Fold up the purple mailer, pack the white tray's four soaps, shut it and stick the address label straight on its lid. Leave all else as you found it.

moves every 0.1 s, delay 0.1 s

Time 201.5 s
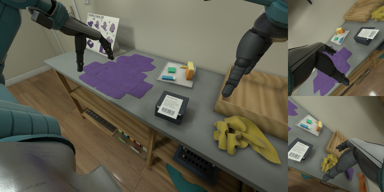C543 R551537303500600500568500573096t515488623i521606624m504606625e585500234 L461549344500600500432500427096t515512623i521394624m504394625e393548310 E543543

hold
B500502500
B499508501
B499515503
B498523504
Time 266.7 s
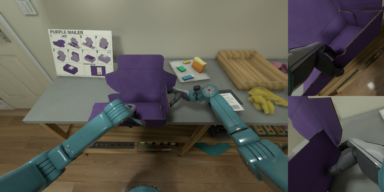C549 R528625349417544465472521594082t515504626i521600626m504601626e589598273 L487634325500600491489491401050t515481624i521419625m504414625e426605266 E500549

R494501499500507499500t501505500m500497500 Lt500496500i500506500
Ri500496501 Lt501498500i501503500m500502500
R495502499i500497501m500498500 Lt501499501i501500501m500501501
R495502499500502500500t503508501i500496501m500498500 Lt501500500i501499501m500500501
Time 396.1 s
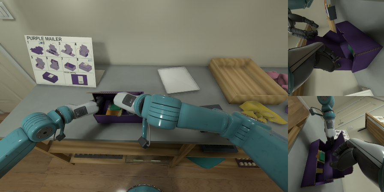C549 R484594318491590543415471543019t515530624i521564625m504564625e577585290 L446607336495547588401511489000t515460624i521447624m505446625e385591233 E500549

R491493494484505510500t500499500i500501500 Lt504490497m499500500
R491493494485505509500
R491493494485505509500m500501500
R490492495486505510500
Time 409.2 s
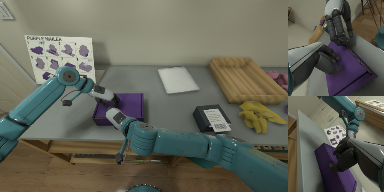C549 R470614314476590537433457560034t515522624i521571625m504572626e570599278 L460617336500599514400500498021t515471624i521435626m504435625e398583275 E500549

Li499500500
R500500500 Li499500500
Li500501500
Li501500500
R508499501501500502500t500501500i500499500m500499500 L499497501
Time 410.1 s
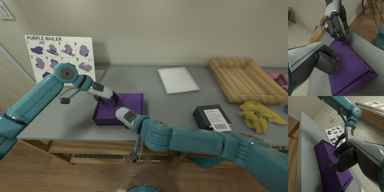C549 R481613315472588538433453558033t515523624i521571625m504571626e583596277 L459612337500599514400500497021t515471624i522435626m504435625e398582276 E500549

R554497503509504512500t500508499i500495499m500496499 L473496538501483499500
R554497502509505512500t500497501i500501500m500499500 L473496539502482499500t500503500i500497500m500497500
R555497500508506511500t500502500i500498500m500498500 L473496539502482499500m500498500
R554497499508506510500t501508498i500494499m500496499 L472497539502482499500t500502500i500498500m500497500
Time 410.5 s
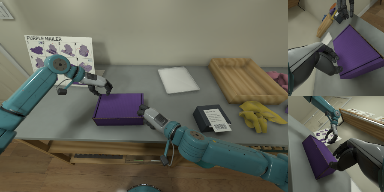C549 R504611316459576551447435554023t516529624i521566625m504567625e607595259 L449609352498599515404502474026t515473624i521433625m504433625e398579278 E500549

R553497499508507508500t499500500i500499500m500499500 L472498539502482499500
R553499498507509507500t500504500i500499500m500499500e516493442 L477498533503485499500i500499500
R553499496506510506500t499495501i500502501m500501501e508495440 L487498519502491500500
R552499495506511505500t500497501e498499438
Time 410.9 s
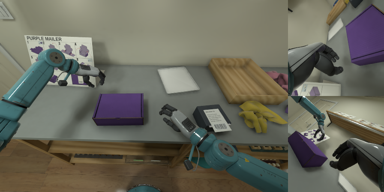C549 R526609316456565562461424552019t515531624i521565625m504565625e618591235 L438608367496599517413505451030t515475624i521431625m504430625e400576283 E500549

R552500494505513503500e489501438
R553501493503515502500e487497443
R554502493503516501500e496488457
R553501492503516501500e507478472
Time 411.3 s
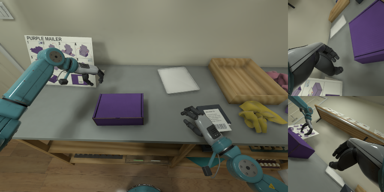C549 R548608314464558573474419552023t515528625i521565625m504566625e616590211 L437608369495598517414505449030t515475624i521431625m504430625e401575283 E500549

R552500492503515501500e511475480
R552500492503515501500
R553500493503516501500
R545500494503514501500
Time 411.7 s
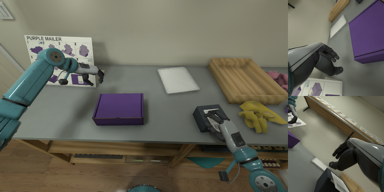C549 R570608311479555581486416553023t515528625i521565625m504566625e620580202 L437608369495598517414505449030t515475624i521431625m504430625e401576283 E500549

R526500496
R509500499500504500500
hold
hold
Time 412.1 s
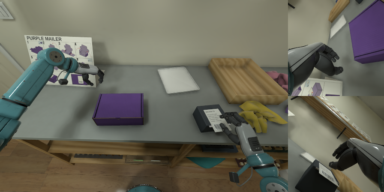C549 R582607310489553584493415553023t515528625i521565625m504566625e621576198 L437608369495598517414505449030t515475624i521431625m504430625e401575283 E500549

hold
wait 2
R501500500 L500499500
hold
hold
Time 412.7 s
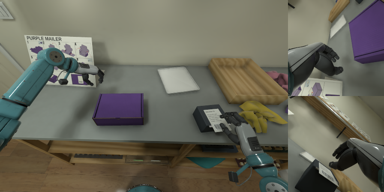C549 R582607310490553584494415553023t515528625i521565625m504566625e620576198 L437608369495598517414505449030t515475624i521431625m504430625e401575283 E500549

hold
B497499500
B487496500
B472492499
B460488499
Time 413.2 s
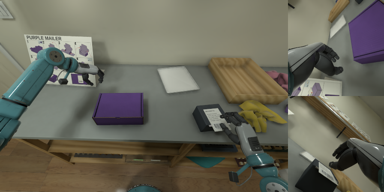C549 R582608309490553584494416553023t515528625i521565625m504566625e621576197 L437608368495598517414505449030t515475624i521431625m504430625e401575282 E500549

B457487499
B463489499
B477493499
hold
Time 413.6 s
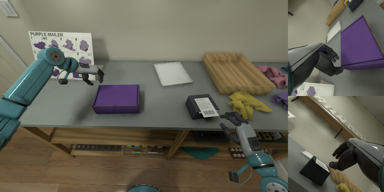C548 R582607310490553584494415553023t515528625i521565625m504566625e620576198 L437607369495598518414505449030t515475624i521431625m504430625e400576284 E500549

hold
hold
hold
hold
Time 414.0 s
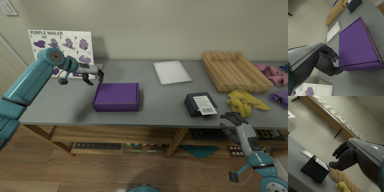C549 R582607310490553584494415553023t515528625i521565625m504566625e621576197 L437608368495598517414505449030t515475624i521431625m504430625e401575283 E500549

hold
hold
R498517513t500501500
R496532525500501500500m500499500
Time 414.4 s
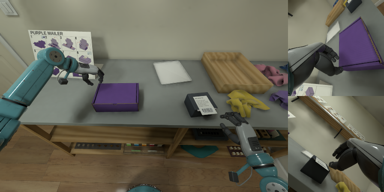C549 R582607310490553584494415553023t515528625i521565625m504566625e620576197 L437608369495598517414505449030t515475624i521431625m504430625e401575283 E500549

R496532534
R496522535t500502500
R496511532t500501500i500499500
R497504526
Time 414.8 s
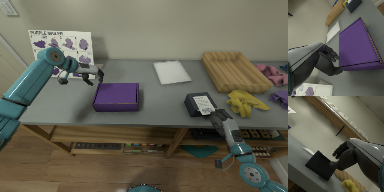C549 R581619322491553584494415552021t515529625i521565625m504565625e616589209 L437608369495598517414505449030t515475624i521431625m504430625e401575283 E500549

R499501515
hold
R500500500
Rt500503500i500497500m500497500
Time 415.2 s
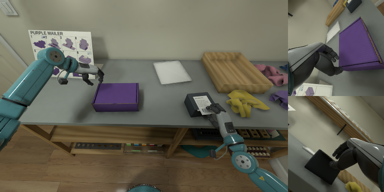C549 R580620330491553584494415553020t515530625i521564625m504565625e614593214 L437608369495598517414505449030t515475624i521431625m504430625e401575283 E500549

Rt500505500i500495500m500495500
R500500500t500505500m500495500
Rt500505500i500495500m500494500
Rt500505500i500495500m500494500
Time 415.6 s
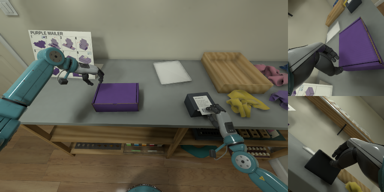C549 R580620330491553584494415553011t515534625i521560625m504560626e614593214 L437608369495598517414505449030t515475624i521431625m504430625e401575283 E500549

Rt500505500i500495500m500494500
Rt500505500i500495500m500494500
Rt500505500i500494500m500499500
Rt500503499i500498499m500498499
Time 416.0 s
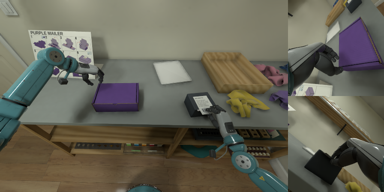C549 R580620330491553584494415553002t515538625i521555626m504555626e614593214 L437608369495598517414505449030t515475624i521431625m504430625e401575283 E500549

Rt500507497i500496498m500497498
Rt501511495i500494496m501495497
Rt501509496
Ri499493497
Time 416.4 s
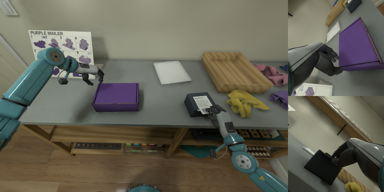C549 R580620330491553584494415553000t516541624i521554625m504555626e614593214 L437608369495598517414505449030t515475624i521431625m504430625e401575283 E500549

hold
Rm500495498
hold
hold
R500493497
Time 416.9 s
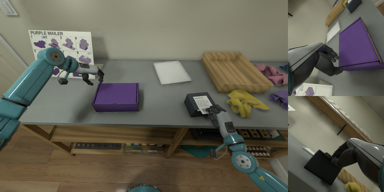C549 R580620330491553584494415553000t516541623i521554625m504555625e614593214 L437608369495598517414505449030t515475624i521431625m504430625e401575283 E500549

R501483494e499497489
R501475491e499495484
R501471490
R501467489
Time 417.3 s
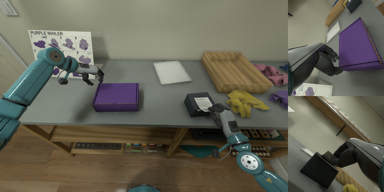C549 R580614328491553584494415553000t516542623i520553625m504553625e614592210 L437608369495598517414505449030t515475624i521431625m504430625e401575283 E500549

R500463487
R495463486e515478492
R486467489e518479502
R471480500501501500500e512496520
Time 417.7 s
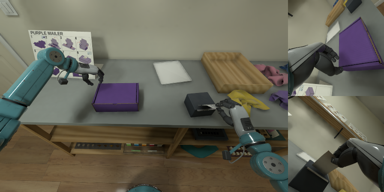C549 R580599322490553584494415553000t516542623i520553625m504553625e617585205 L437608369495598517414505449030t515475624i521431625m504430625e401575283 E500549

R458492511
R451499517500501500500
R449500518500501500500
R448500518500501500500
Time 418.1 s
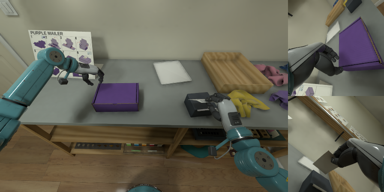C549 R564594325492553584495415553000t516542623i520553625m504553625e617590216 L437608369495598517414505449030t515475624i521431625m504430625e401575283 E500549

R447500519t500506498e459536537
R447500519500500500500e455531536
R447501519500500500500e452526533
R448501518500501500500e449521529
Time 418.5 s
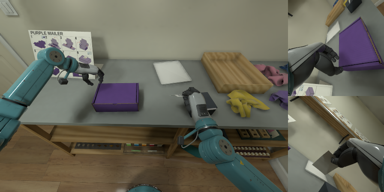C549 R542594333493553585496415553000t516542623i520553625m504553625e600606231 L437608369495598517414505449030t515475624i521431625m504430625e401575283 E500549

R448500518e449516527
R448499518e449511526
R447500518500500500500e455504530
R448500518500501500500e460498533
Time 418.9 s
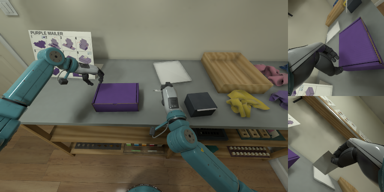C549 R520594341495553585497415553000t516542623i520553625m504553625e578613243 L437608369495598517414505449030t515475624i521431625m504430625e401575283 E500549

R449500518e458496530
R449500518e454494524
R447500517499500500500e457489526
R447500517499501500500e464481536
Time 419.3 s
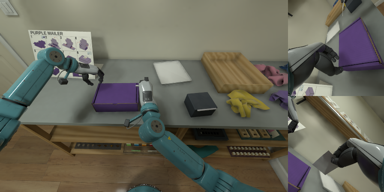C549 R499594348496553585497415553000t516542623i520553625m504553625e560612255 L437608369495598517414505449030t515475624i521431625m504430625e401575283 E500549

R448501518e468474542
R449501519e467469541
R453500517500500500500e466466534
R470499510e477477520
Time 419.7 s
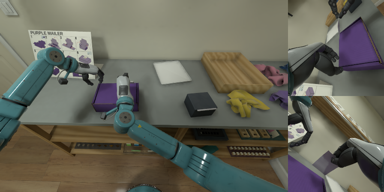C549 R476595356497553585498415553000t516542623i520553625m504553625e544602271 L437608369495598517414505449030t515475624i521431625m504430625e401575283 E500549

Re491491507
R500501500499500501500
hold
hold
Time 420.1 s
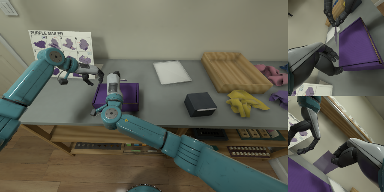C549 R469594359498553585499415553000t516542623i520553625m504553625e538596276 L437608369495598517414505449030t515475624i521431625m504430625e401575283 E500549

R499513500e502498505
R500526499500501500500e502495508
R501528494e502497506
R500523488500501500500e502499502
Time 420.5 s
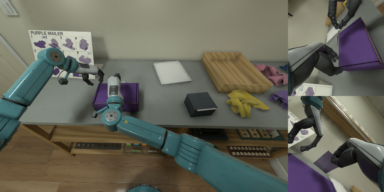C549 R469600358498553585499415553000t516542623i520553625m504553625e539595277 L437608369495598517414505449030t515475624i521431625m504430625e401575283 E500549

R500522486e502501501
R501522487e502500500
R501523490e500500500
R500522492e498501497
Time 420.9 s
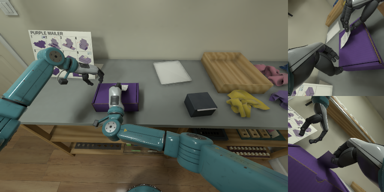C549 R469609353499553585500415553000t516542623i520553625m504553625e540595278 L437608369495598517414505449030t515475624i521431625m504430625e401575283 E500549

R500514495
hold
Rt500505499m500497498
hold
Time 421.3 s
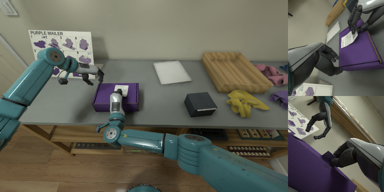C549 R469615351499553585499415553000t516542623i520553625m504553625e539596277 L437608369495598517414505449030t515475624i521431625m504430625e401575283 E500549

hold
R500500499500499500500
R499501499500497500500
R499501499500496500500
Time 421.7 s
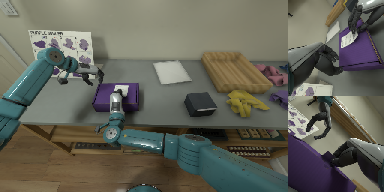C549 R469615351498553585499415553000t516541624i520553625m504553624e539596277 L437608369495598517414505449030t515475624i521431625m504430625e401575283 E500549

R499500499500496500500
hold
hold
hold
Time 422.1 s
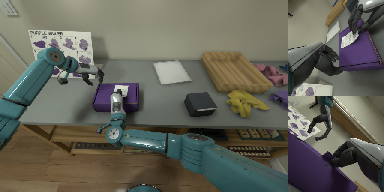C549 R469615350494553585497415553000t515541624i520553625m504552624e542596278 L437608369495598517414505449030t515475624i521431625m504430625e401575283 E500549

hold
Rt501509497i500493497 L514511490
Rt501511496i500491497m500496499 L527521482
Ri500491496 L525525483
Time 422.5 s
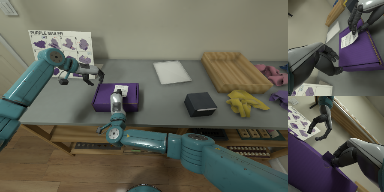C549 R469615350494553585497415553000t515541624i520553625m504552624e542596278 L439609367495598518414505449030t515475624i521431625m504430625e401577282 E500549

R499499500t501512495 L514520490
R499495501i499491496m500496498 L506512495
R499491503 L502504498
R500490504t501512496
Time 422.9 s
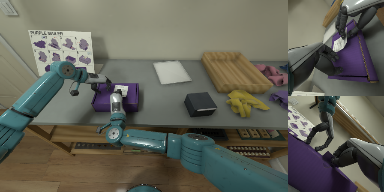C549 R469615351494553585497415553000t516541624i521552624m504552625e542596278 L446617362495598518414505449030t514475624i521431625m504430625e401582279 E500549

R500490504
R499490505 Lt502500501
R499490505
R499490504e500494507
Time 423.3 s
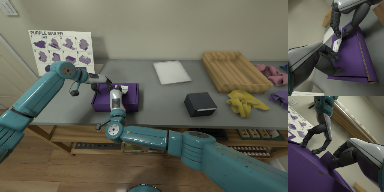C549 R469611353495553585497415553000t515542624i521553624m504552624e542595280 L446617362495598518414505449030t514475624i521431625m504430625e401582279 E500549

R499490504e501492509 Lt502500500
R499493503
R501498502
L500502500t502500500
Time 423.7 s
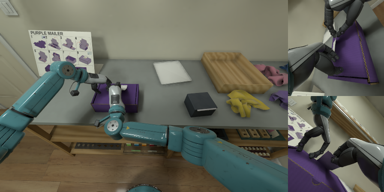C549 R468607354494553585497415553000t516542624i521553625m504552625e543592282 L446617362495598518414505449031t515476625i521431625m504430625e401582279 E500549

hold
hold
R499496505500502500500 L500503500
R498491510500503500500e493491506 L500504500
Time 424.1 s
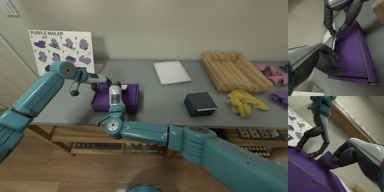C549 R468607354494553585497415553000t516542624i521553625m504552625e543592282 L446617362495598518414505449031t515476624i521431625m504430625e401582279 E500549

R498488512500503500500e493486511
R499488512500502500500e494487509 Lt503499500
R499489512e496490506
R499489511
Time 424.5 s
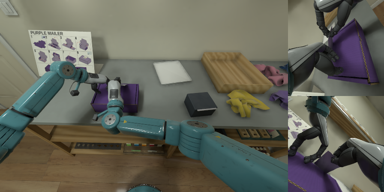C549 R468602359498553585499415553000t516542624i521553625m504552625e540588285 L446617362495598518414505449031t515476624i521431625m504430625e401582279 E500549

R500489508
R500488504
R501488501
R501489499e502494506
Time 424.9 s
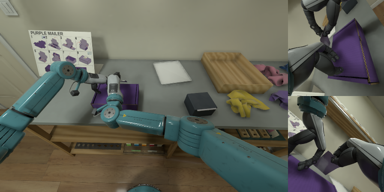C549 R468598362498553585499415553000t516542624i521553625m504552625e540585287 L446617363495598518414505449031t515476624i521431625m504430625e401582279 E500549

R500493499e501494505
Re500497503 Lt503498500
hold
hold
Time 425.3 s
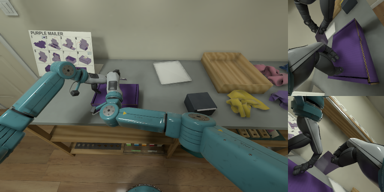C548 R468595362498553585499415553000t516542624i521553625m504552625e540584289 L446617363495598518414505449031t515476624i521431625m504430625e401582279 E500549

hold
hold
hold
R500501501
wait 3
R500508495t501510496m500497499
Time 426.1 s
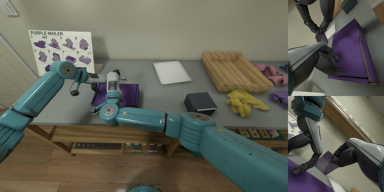C548 R468595362498553585499415553000t516542624i521553625m504552625e540584289 L446617363495598518414505449031t515476624i521431625m504430625e401582279 E500549

R500517490500501500500
R500521489t500509497i500492497m500498499
R499521489t500508497i500493497
R500519488 Lt503498500
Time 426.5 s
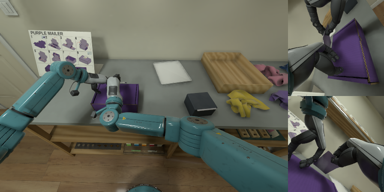C548 R468600358498553585499415553000t516542624i521552625m504552625e540586287 L446617363495598518414505449031t515476624i521431625m504430625e401582279 E500549

R500518487i499494498
R500518487
R500520489t500508498
R500521491
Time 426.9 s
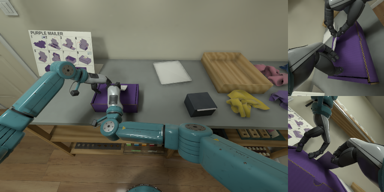C548 R468608353498553585499415553000t515541624i521553625m504552625e539590283 L446617363495598518414505449031t515476624i521431625m504430625e401582279 E500549

R500520493
R499513496
hold
hold
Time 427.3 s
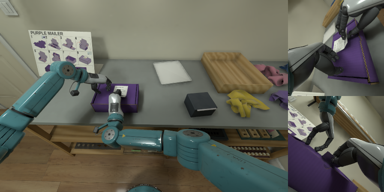C548 R468615350498553585499415553000t515541624i521553625m504553625e538593280 L446617363495598518414505449031t515476624i521431625m504430625e401582279 E500549

hold
L507495501
L517488502500501499500t503497500
L532487504t500499500
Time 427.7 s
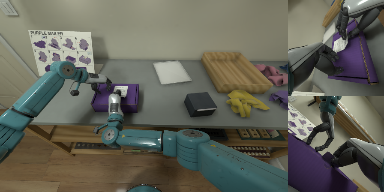C549 R468615350498553585499415553000t515541624i521553625m503553625e538593280 L447617362495598517414504449030t517475624i521431625m504430625e402582279 E500549

L543493504500502500500t498501500
L545499503500503500500
L537504501t498502500
L521511499
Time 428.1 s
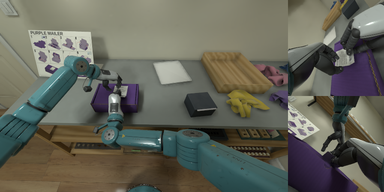C549 R468615350498553585499415553000t515541624i521553625m503553625e538593279 L463613364496598517413505452029t516475624i521431625m504430625e410582285 E500549

Rt501506498i500495498m501498499 L508515498
R500499501t500502499i500498499m500499499 L501511498
R500497501t499500500i500501500m500501500 L499506498500501500500
R500495501t499500500i500502500m499502500e501496505
